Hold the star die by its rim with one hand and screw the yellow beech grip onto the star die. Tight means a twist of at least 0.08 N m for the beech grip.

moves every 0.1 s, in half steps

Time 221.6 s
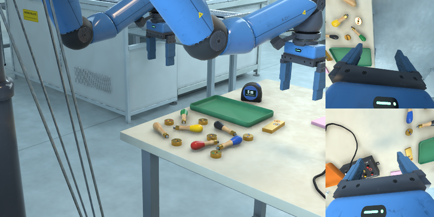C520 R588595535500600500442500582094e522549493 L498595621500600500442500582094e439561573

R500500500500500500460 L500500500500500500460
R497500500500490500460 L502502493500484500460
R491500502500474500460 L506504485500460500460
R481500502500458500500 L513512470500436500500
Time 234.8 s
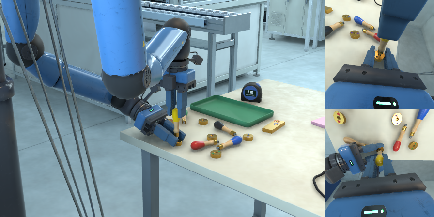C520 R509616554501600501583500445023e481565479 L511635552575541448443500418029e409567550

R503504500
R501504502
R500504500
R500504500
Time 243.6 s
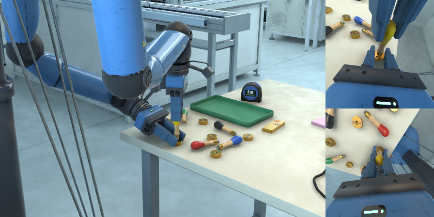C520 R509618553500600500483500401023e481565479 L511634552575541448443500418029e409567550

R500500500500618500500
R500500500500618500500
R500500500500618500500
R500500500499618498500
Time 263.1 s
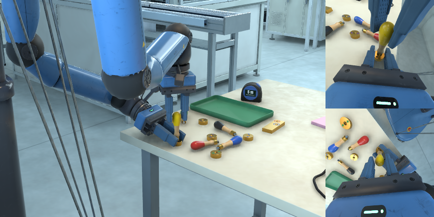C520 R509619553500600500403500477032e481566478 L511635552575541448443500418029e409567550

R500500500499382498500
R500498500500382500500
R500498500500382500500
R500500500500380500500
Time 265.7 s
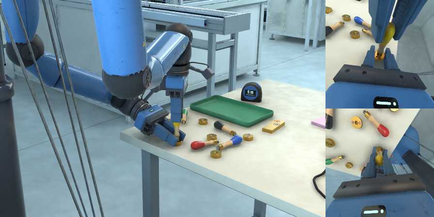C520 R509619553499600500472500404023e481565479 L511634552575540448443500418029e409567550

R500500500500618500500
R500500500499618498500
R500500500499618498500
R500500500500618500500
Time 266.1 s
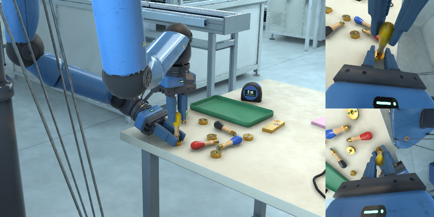C520 R509619553500600500408500461023e481565479 L511634552575540448443500418029e409567550

R500500500502618499500
R500500500500618500500
R500500500500618500500
R500500500500618500500
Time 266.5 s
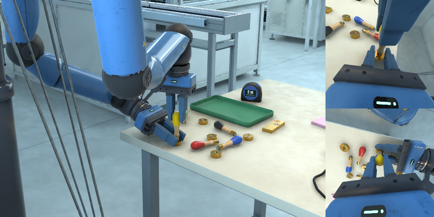C520 R509619553500600500412500548023e481565479 L511634552575540448443500418029e409567550

R500500500499618498500
R500500500499618498500
R500500500500620500500
R500500500500618500500
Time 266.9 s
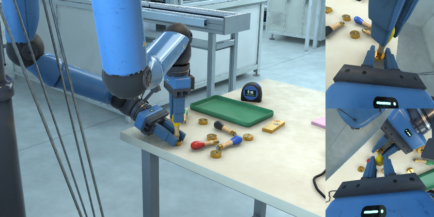C520 R509619553500600500483500599023e481565479 L511634552575540448443499418029e409567550

R500500500500618500500
R499500498500618500500
R499500498500618500500
R500500500500618500500
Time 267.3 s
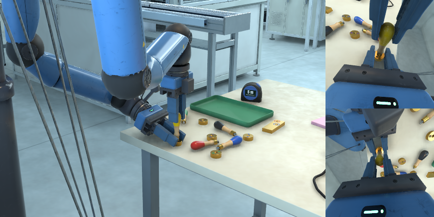C520 R509619553500600500557500582023e481565478 L511635552575540448443500418029e409567550

R500500500498620501500
R500500500500618500500
R500500500500618500500
R500500500500592500500
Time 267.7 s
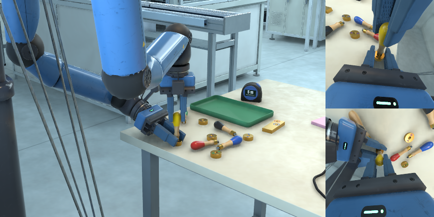C520 R509619553500600500600500506023e481565479 L511635552575541448443499418029e409567550

R500500500500544500500
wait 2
R500500500500500500510
R500500500500500500509
hold
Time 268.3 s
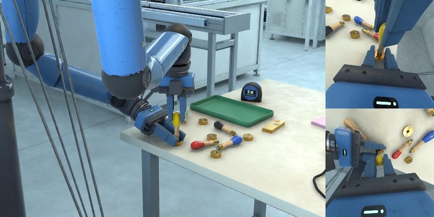C520 R509619553500600500599500486023e481565479 L511635552575541448443499418029e409567550

hold
hold
hold
R500500500500492500500
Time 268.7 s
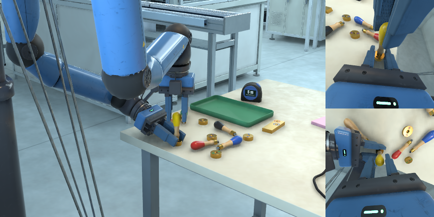C520 R509619553500600500599500487032e481565479 L511635552575541448443500418029e409567550

R500500500500450500500
R500498500500406500500
R500498500500386500500
R500500500500382500500
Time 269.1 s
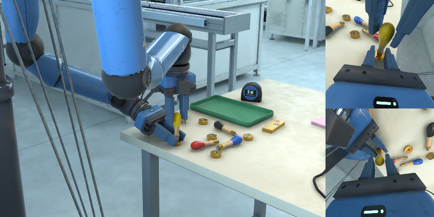C520 R509619553500600500590500544032e481565479 L511635552575540448443500418029e409567550

R499500498500382500500
R499500498500382500500
R500500500500382500500
R500500500500382500500
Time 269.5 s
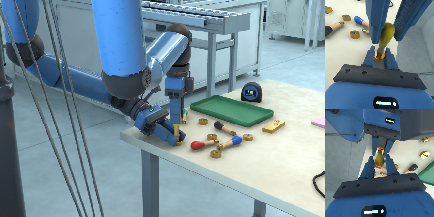C520 R509619553500600500511500599032e481566478 L511635552575541448443500418029e409567550

R500498500500380500500
R500498500500382500500
R500500500499382498500
R500500500499390498500
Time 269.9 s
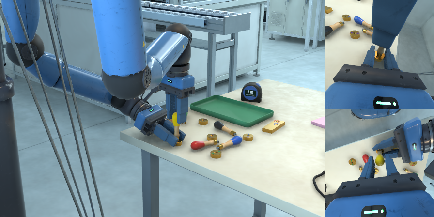C520 R509619553500600500429500571032e481565478 L511635552575541448443500418029e409567550

R500500500500432500500
R500500500500476500500
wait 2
R500498500500500500468
hold
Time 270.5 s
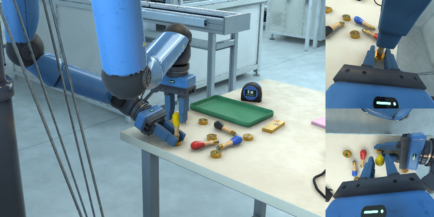C520 R509619553500600500416500555032e481565478 L511635552575541448443500418029e409567550

hold
hold
hold
hold
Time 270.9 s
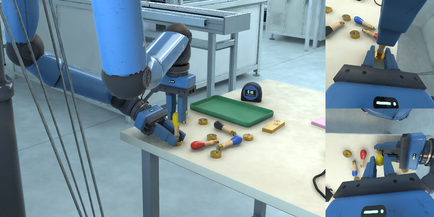C520 R509619553500600500417500555023e481565479 L511634552575541448443500418029e409567550

R500500500500508500500
R500500500500546500500
R500502500500586500500
R500502500500604500500
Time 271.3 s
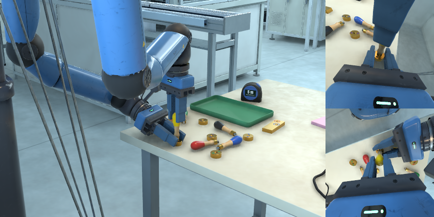C520 R509619553500600500448500585023e481565479 L511635552575540448443500418029e409567550

R500502500500606500500
R500502500500608500500
R500502500500608500500
R500502500500608500500
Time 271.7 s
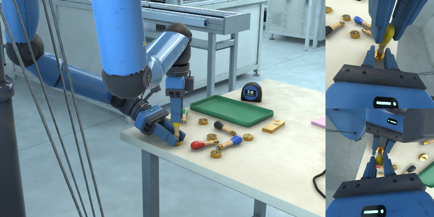C520 R509619553500600499526501596023e481565479 L511635552575540448443500418029e409567550

R500502500500606500500
R500502500502608499500
R500502500502608499500
R500502500500606500500
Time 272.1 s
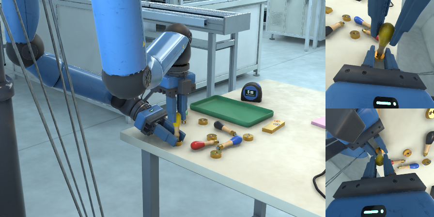C520 R509619553500600500588500547023e481565479 L511634552575540448443500418029e409567550

R500502500500604500500
R500502500500590500500
R500502500502570499500
R500502500500542500500
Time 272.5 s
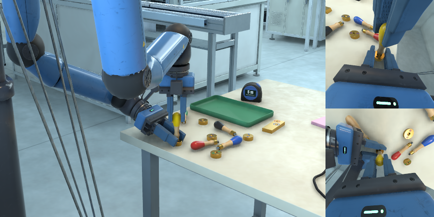C520 R509619553500600500599500490023e481565479 L511635552575540447442500418029e409567550

R499500498500516500500
hold
hold
R500500500500502500517 L501498502500498500514
hold
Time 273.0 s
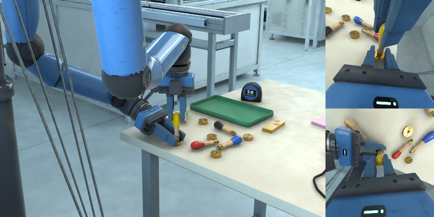C520 R509619553500600500599500487023e481565479 L511634552575541447442500418029e409567550

hold
hold
R500500500500500500500
hold
R500496500 L497498500
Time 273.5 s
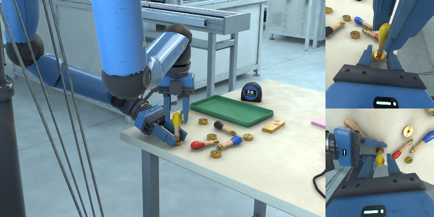C520 R509620553500600500599500487040e481565479 L512634552575540448443500418043e409567550

R500482500 L492482503
R500466500 L487466510
R500448500 L473456518
R500436500502500499500 L458452527
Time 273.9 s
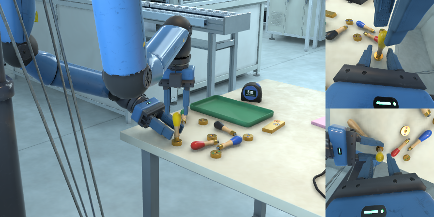C520 R509613553500600500599500487040e481565479 L508628554575541448443500418043e405566547

R500432503510500497500 L450456533
R501436504520500493500 L449464536
R502456503521500492500 L459476528
R502476503517500492500 L473486518
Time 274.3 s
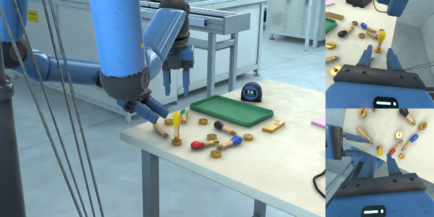C520 R509600554505599512599497486040e480566476 L498620561575541448443500418043e401565540

R502490503 L486494508
R500498503503500500500
hold
R500500500
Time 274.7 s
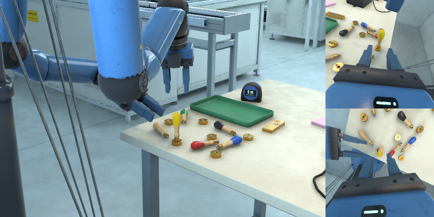C520 R509598555506598516599496486040e479566474 L496619562575541448443500418043e401565539

hold
hold
hold
hold
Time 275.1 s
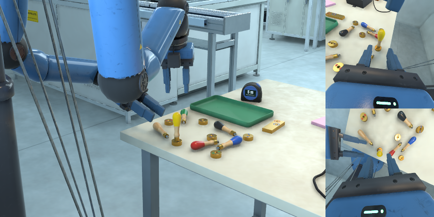C520 R509598554506599516599496486040e479566474 L496619562575540448443500418043e401565539

hold
hold
hold
hold
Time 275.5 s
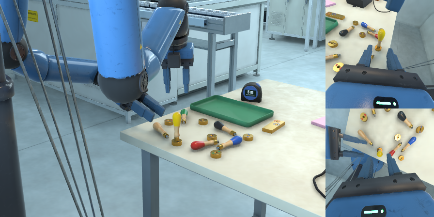C520 R509598555506599516599496486040e479566474 L496619563575540448443500418043e401565539

hold
hold
hold
hold
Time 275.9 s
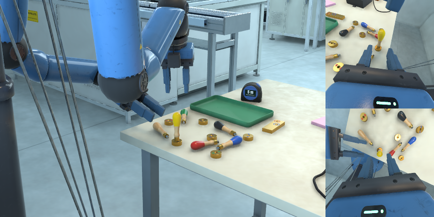C520 R509598555506599516599496486040e479566474 L496619562575540448443500418043e401565539

done
